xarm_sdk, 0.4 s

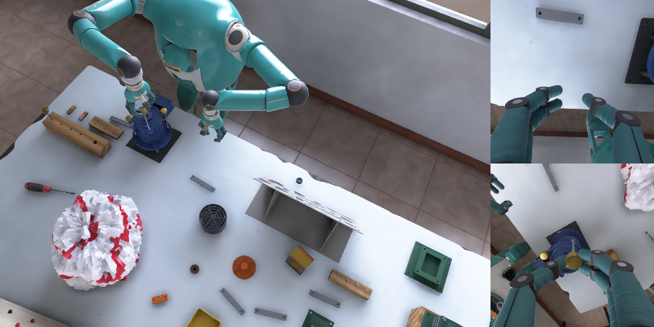R 444 50 328, 0 0 -100, 90 -43 0, 15, tips 0 -16 145, 12 17 146, -12 16 146. L 319 264 152, 1 -1 -100, 0 -100 1, 29, tips 0 24 145, 12 -23 146, -12 -23 146. Base. Camera 1022 740 1529, -42 -19 -89, -48 88 4
right.set_servo_cartesian([443.8, 50.1, 328.0, -180.0, -0.1, 64.3])
right.set_gripper_position(102)
right.move_thumb(0.0, -16.0, 144.8)
right.move_index(11.5, 16.7, 146.3)
right.move_middle(-11.5, 15.6, 145.7)
left.set_servo_cartesian([319.5, 263.7, 152.0, 179.3, -0.4, 0.3])
left.set_gripper_position(196)
left.move_thumb(0.0, 23.7, 145.4)
left.move_index(11.5, -22.5, 146.2)
left.move_middle(-11.5, -22.5, 146.4)
base.move(0.0, 0.0, 0.0)

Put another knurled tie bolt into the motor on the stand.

right.set_servo_cartesian([441.4, 50.1, 320.9, -179.9, -0.1, 64.2])
right.set_gripper_position(2)
right.move_thumb(0.0, -4.0, 140.1)
right.move_index(11.5, 4.7, 142.2)
right.move_middle(-11.5, 7.2, 142.9)
left.set_servo_cartesian([319.4, 263.6, 151.9, 179.3, -0.4, 0.3])
left.set_gripper_position(200)
left.move_thumb(0.0, 23.7, 145.2)
left.move_index(11.5, -23.0, 146.2)
left.move_middle(-11.5, -22.9, 146.3)
base.move(-0.1, -0.1, 0.0)
